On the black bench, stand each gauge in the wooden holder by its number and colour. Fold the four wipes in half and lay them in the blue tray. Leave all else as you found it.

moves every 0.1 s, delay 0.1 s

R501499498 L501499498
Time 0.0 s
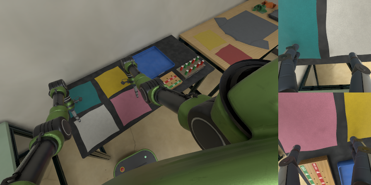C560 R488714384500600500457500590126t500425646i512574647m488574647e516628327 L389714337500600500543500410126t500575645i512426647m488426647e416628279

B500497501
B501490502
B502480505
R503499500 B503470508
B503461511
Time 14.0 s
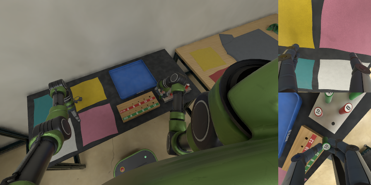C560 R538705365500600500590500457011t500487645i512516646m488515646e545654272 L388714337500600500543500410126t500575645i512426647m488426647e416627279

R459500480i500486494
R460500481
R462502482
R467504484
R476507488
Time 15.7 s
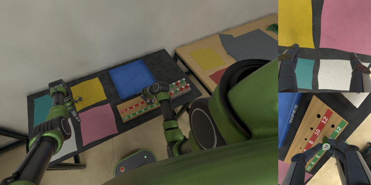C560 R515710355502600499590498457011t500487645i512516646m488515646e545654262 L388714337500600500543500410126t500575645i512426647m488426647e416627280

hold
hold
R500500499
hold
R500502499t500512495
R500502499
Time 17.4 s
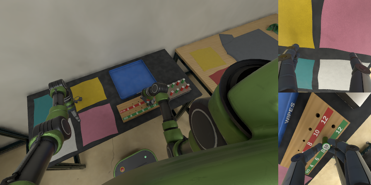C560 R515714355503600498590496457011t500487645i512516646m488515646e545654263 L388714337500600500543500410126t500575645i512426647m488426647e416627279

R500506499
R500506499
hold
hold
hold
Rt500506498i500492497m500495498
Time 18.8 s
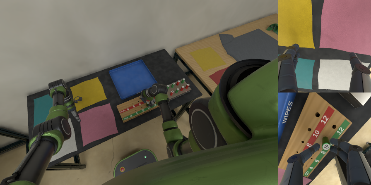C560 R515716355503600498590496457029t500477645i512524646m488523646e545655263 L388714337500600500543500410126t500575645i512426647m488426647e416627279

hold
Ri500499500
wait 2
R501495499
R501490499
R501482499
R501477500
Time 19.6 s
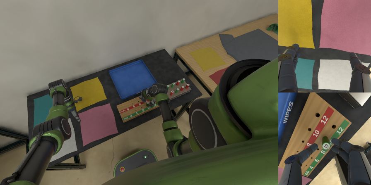C560 R515715355503600499590496457035t500473645i512526646m488525646e545655263 L388714337500600500543500410126t500575645i512426647m488426647e416627279

R503474502
R507474506
R518481518
R530488530500500501500
R539495540
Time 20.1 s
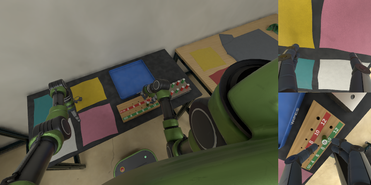C560 R517705357503600499590497457035t500473645i512526646m488525646e545655265 L388714337500600500543500410126t500575645i512426647m488426647e416627280

R543498543501500502500
R544499543
R544500542501500501500
R543501541501500501500
R539504538
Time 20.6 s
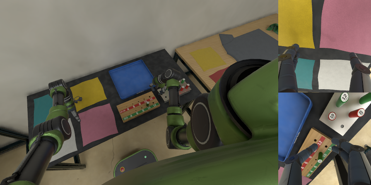C560 R535704375501600499590499457035t500473645i512526646m488525646e545654281 L388714337500600500543500410126t500575645i512426647m488426647e416627279

R528510528501500501500
R516516516
R506520505
R502520500
R500518498
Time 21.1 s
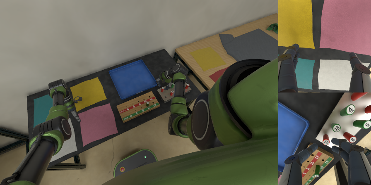C560 R546709386499600500590501457035t500473645i512526646m488525646e548651293 L388714337500600500543500410126t500575645i512426647m488426647e416627279

R500516498
R500513499
R500510499
hold
R499502499
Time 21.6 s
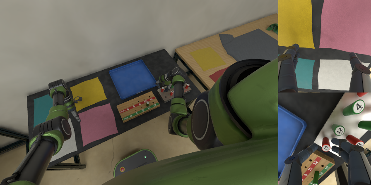C560 R546716386499600500590501457035t500473645i512526646m488525646e548651293 L388714337500600500543500410126t500575645i512426647m488426647e416627279

hold
hold
hold
Rt500504500i500496500m500497500
Ri500495500m500496500
Rt500504500
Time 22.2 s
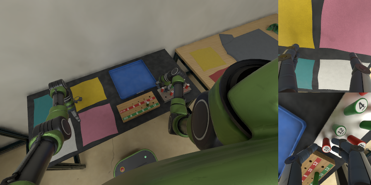C560 R546717386499600500590501457034t500474645i512525646m488525646e548651293 L388714337500600500543500410126t500575645i512426647m488426647e416627279

Rt500504500i500495500m500496500
Rt500504500i500495500m500496500
Rt500504500m500496500
Rt500504500i500495500m500496500
Rt500504500i500495500m500496500
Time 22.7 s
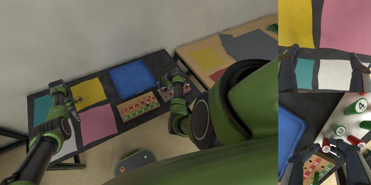C560 R546717386499600500590501457021t500480645i512518647m488519646e548651293 L388714337500600500543500410126t500575645i512426647m488426647e416627279

Rt500504500i500495500m500496500
Rt500499500i500499500m500496500
Rt500503499i500497499m500499500
Rt500509496i500493497m500495498
Rt500515494i500490496m500491496
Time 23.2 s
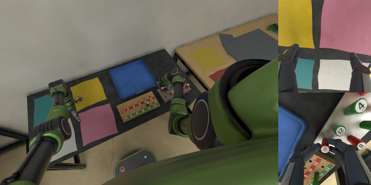C560 R546717386499600500590501457015t500482645i512515647m488515647e548651293 L388714337500600500543500410126t500575645i512426647m488426647e416627279

Rt500511496i500492497m500493497
Ri500491497
Rm500492497
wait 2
R500497499t500510496i500490496
R500495499m500491497
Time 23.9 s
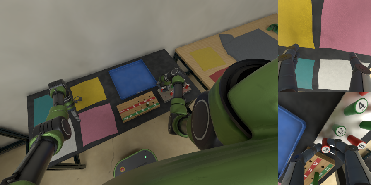C560 R546717386499600500590501457012t500485644i512514646m488515646e548651293 L388714337500600500543500410126t500575645i512426647m488426647e416627279

R500492499t500511496
R500489499
R500483498i500489496
R498478497m500490496
R489478493t500513495i500488496m500489496
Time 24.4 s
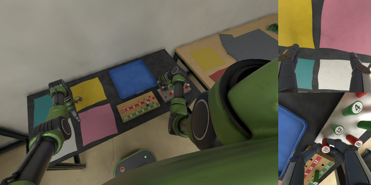C560 R546714386499600500590501457012t500485644i512514646m488515646e548651293 L388714337500600500543500410126t500575645i512426647m488426647e416627279

R478481488i500488495
R466488482
R458493478
R453497477
R452499476
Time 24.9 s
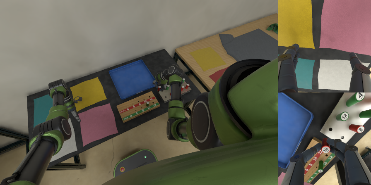C560 R536707381500600500590500457012t500485644i512514646m488515646e546653287 L388714337500600500543500410126t500575645i512426647m488426647e416627279

R453500476
R453500476
R456501477
R462504480
R475508486
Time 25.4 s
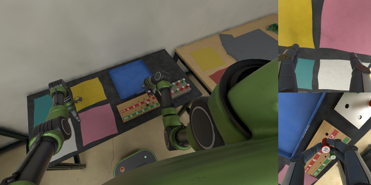C560 R516707372500600500590500457012t500485644i512514646m488515646e543654278 L388714337500600500543500410126t500575645i512426647m488426647e416627279

R487512492
R496512497
R499509499
hold
hold
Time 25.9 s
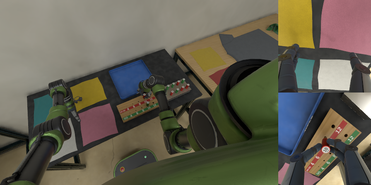C560 R509712368500600500590500457012t500485644i512514646m488515646e543654275 L388714337500600500543500410126t500575645i512426647m488426647e416627279

hold
R501501499
R501502499
R501503499
R501503499
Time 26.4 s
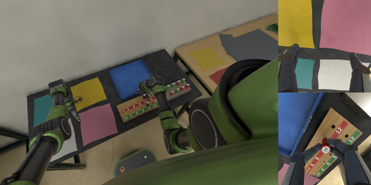C560 R509713368499600500590501457012t500485644i512514646m488515646e543654275 L388714337500600500543500410126t500575645i512426647m488426647e416627279

R500503499
R500503499
R500503499
R500504499
R500505499
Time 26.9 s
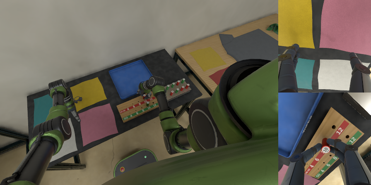C560 R509714368499600500590501457012t500485644i512514646m488515646e543654275 L388714337500600500543500410126t500575645i512426647m488426647e416627279

R500505499499500499500
R500505499
R500505499
R500506499
R500505499499500500500
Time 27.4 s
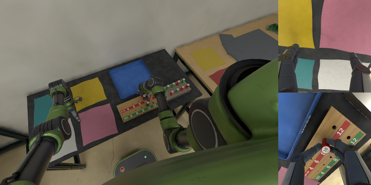C560 R509717368500600499590499457012t500485644i512514646m488515646e542654276 L388714337500600500543500410126t500575645i512426647m488426647e416627279

R500504499
Rm500488495
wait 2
Rt500507498i500494498m500494498
Rt500501500i500500501m500500501
Rt500499500i500501500m500502500
Rt500497500i500502500m500503500
Rt500496499i500503499m500504499
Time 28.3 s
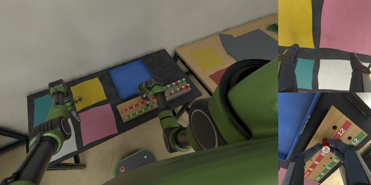C560 R509718368500600498590499457014t500484645i512515647m488516647e542654277 L388714337500600500543500410126t500575645i512426647m488426647e416627279

Rt500491500i500509500m500508500
Rt500491501i500511500m500508501
Ri500508500m500506501
hold
Ri500501500
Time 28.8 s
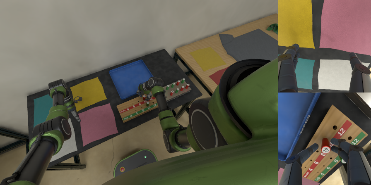C560 R509719368500600498590499457033t500474645i512525646m488525647e542654277 L388714337500600500543500410126t500575645i512426647m488426647e416627279

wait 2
R501494500
R501489499
R501481499
R500476498
R501472499
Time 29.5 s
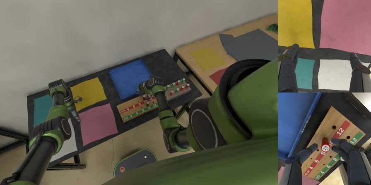C560 R509716368500600498590499457035t500473646i512526646m488526647e542654277 L388714337500600500543500410126t500575645i512426647m488426647e416627279

R504472500
R517476502
R533481505
R549489508
R558495509501500500500
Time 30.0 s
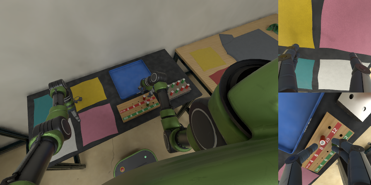C560 R514705369500600498590499457035t500473646i512526646m488526647e543654277 L389714337500600500543500410126t500575645i512426647m488426647e416627279

R563499510
R564500510
R564499510
R563499510
R563500510501500500500
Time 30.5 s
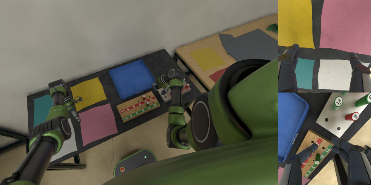C560 R540704374500600499590500457035t500473646i512526646m488526647e546654280 L388714337500600500543500410126t500575645i512426647m488426647e416627279

R561502510
R547509507
R530516503
R513520501
R505521499
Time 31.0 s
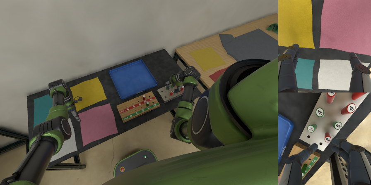C560 R562707378499600500590501457035t500473646i512526646m488526647e551652288 L388714337500600500543500410126t500575645i512426647m488426647e416627279

R500520499
R499518498
R499514499
R500510499
hold
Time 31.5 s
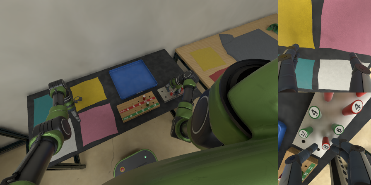C560 R564715378500600500590500457035t500473646i512526646m488526647e552652288 L388714337500600500543500410126t500575645i512426647m488426647e416627279

hold
hold
hold
Rt500505500i500495500m500495500
hold
Rt500505500m500495500
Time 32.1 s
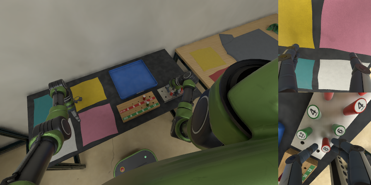C560 R564717378500600500590500457031t500476646i512524646m488524647e552652288 L388714337500600500543500410126t500575645i512426647m488426647e416627279

Rt500505500i500495500m500495500
Rt500505500m500495500
Rt500505500i500496500m500495500
Rt500505500i500495500m500494500
Rt500505500m500494500
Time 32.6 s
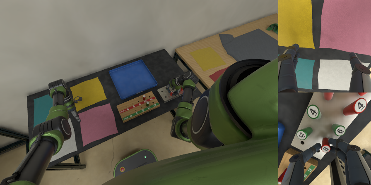C560 R564717378500600500590500457017t500483646i512518646m488517647e551652288 L388714337500600500543500410126t500575645i512426647m488426647e416627279

Rt500501500i500498500m500499500
Rt500506497i500496498m500496498
Rt500512495i500492497m500491496
Rt500516492i500488495m500487494
Rt500515493m500488495
Ri500487495m500488495
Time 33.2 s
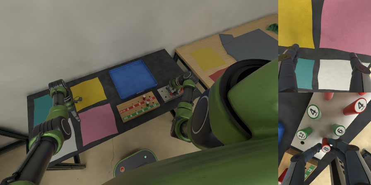C560 R564717378500600500590500457012t500486645i512517646m488514646e551652288 L388714337500600500543500410126t500575645i512426647m488426647e416627279

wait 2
R500498499
R500496499
R500493499
R500489499
R501485498
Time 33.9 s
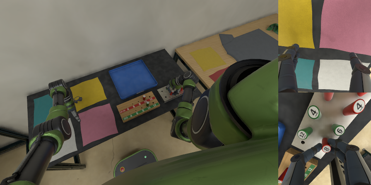C560 R564716378500600500590500457011t500487644i512516646m488514646e551652288 L388714337500600500543500410126t500575645i512426647m488426647e416627279

R501480498
R501475498
R500470499
R500468499
R498468498
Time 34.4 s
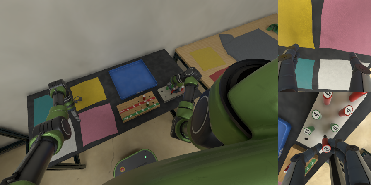C560 R564706378500600500590500456011t500487644i512516646m488514646e551652288 L388714337500600500543500410126t500575645i512426647m488426647e416627279

R487473496
R474479493
R459487490499500499500
R450493488
R445497487499500498500
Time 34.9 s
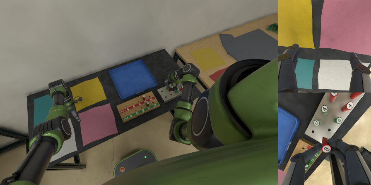C560 R555697376500600500590500457011t500487644i512516646m488514646e549653285 L388714337500600500543500410126t500575645i512426647m488426647e416627279

R444499486t500513495m500487495
R444499486500500499500
R444499486500500499500
R444499486
R444499487500500499500
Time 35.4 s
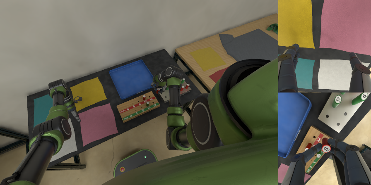C560 R531697370503600499590497456011t500486645i512516646m488514646e545654278 L388714337500600500543500410126t500575645i512426647m488426647e416627279

R444499486
R444499486500500499500
R444499486
R446501488500500499500
R458509490
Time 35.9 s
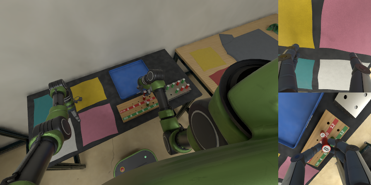C560 R507697365505600499590495456011t500486645i512516646m488514646e542654275 L388714337500600500543500410126t500575645i512426647m488426647e416627279

R473518493
R488526496
R496529498
R500527499
R501523499
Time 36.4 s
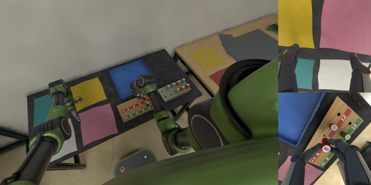C560 R497706363506600498590494456011t500486645i512516646m488514646e541654276 L389714337500600500543500410126t500575645i512426647m488426647e416627279

R501517499500500500500
R500512499
R500506499
hold
hold
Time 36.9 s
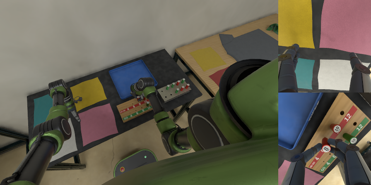C560 R497712363506600498590494456011t500486645i512516646m488514646e541654275 L388714337500600500543500410126t500575645i512426647m488426647e416627279

hold
R500500499
R500502499
R500503499
R500503499
R500503499
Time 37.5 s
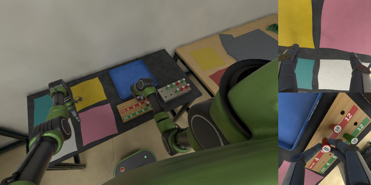C560 R497713363506600498590494457011t500486645i512516646m488514646e541654275 L388714337500600500543500410126t500575645i512426647m488426647e416627279

R501503499
R501503499
R501503499t500513495i500486494
R501504499
R501505499501500501500
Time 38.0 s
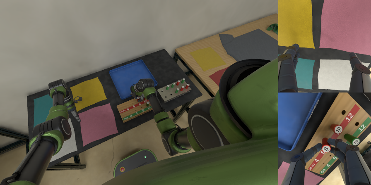C560 R497715363506600498590494456011t500486645i512516646m488514646e541654275 L388714337500600500543500410126t500575645i512426647m488426647e416627279

R501506499
R501506498
R501505498
R501505498501500501500
R500503499
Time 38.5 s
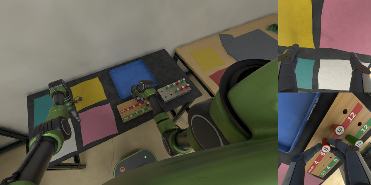C560 R497718363505600499590495456011t500486645i512516646m488513646e542654275 L388714337500600500543500410126t500575645i512426647m488426647e416627279

hold
R500500499500500500500
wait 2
Rt500507498i500493498m500494498
Rt500499500i500499500m500499500
Rt500499500i500501500m500502500
Rt500497500i500503500m500503500
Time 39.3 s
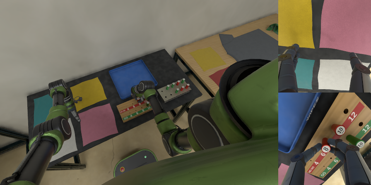C560 R497718363504600499590496456013t500485645i512516646m488514647e542654275 L388714337500600500543500410126t500575645i512426647m488426647e416627279

Rt500497500i500504500m500504500
Rt500491500i500508500m500509500
Rt500490500i500509500m500510500
Ri500505500
Rm500504500
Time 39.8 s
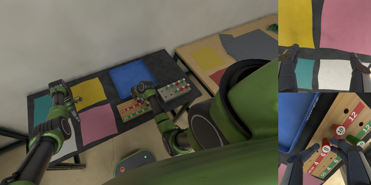C560 R497718363504600499590496456029t500477645i512524646m488522647e542654274 L388714337500600500543500410126t500575645i512426647m488426647e416627279

hold
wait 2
R501495499
R501489499
R501481499
R500475499
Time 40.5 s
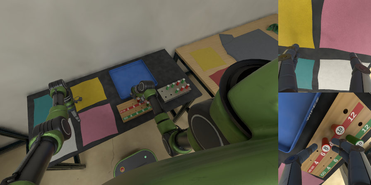C560 R497717363504600499590496456036t500473645i512526646m488526647e542654274 L388714337500600500543500410126t500575645i512426647m488426647e416627279

R501472500
R504472501
R516476507
R531482514500500501500
R545489521
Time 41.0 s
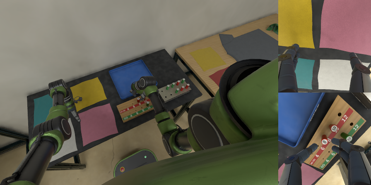C560 R499706363504600500590496456036t500473645i512526646m488526647e542654274 L389714337500600500543500410126t500575645i512426647m488426647e416627279

R553495524
R557498526500500501500
R559500526
R559500527500500501500
R559500527500500501500
